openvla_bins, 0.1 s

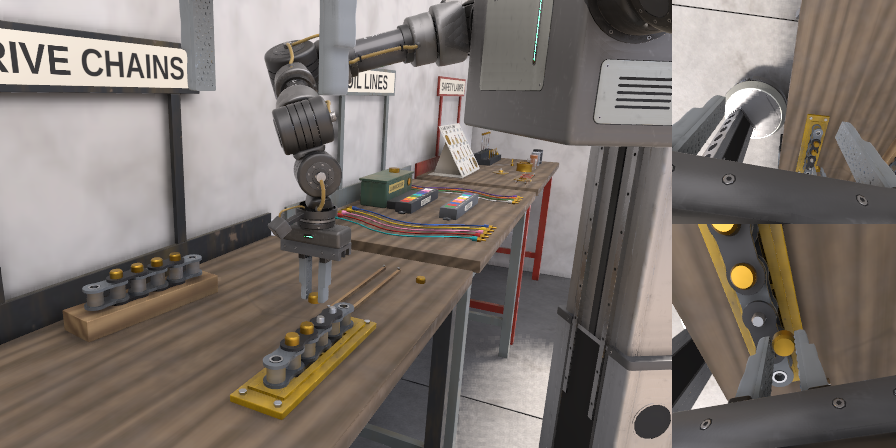R -36 118 891, -3 97 25, -89 -14 44, 22. L -52 -104 362, -2 97 25, -83 -16 53, 110. Base. Camera 440, 3 -97 -25

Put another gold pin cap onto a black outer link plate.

130 131 123 128 128 128 0 128 128 128 128 128 128 255 128 128 128
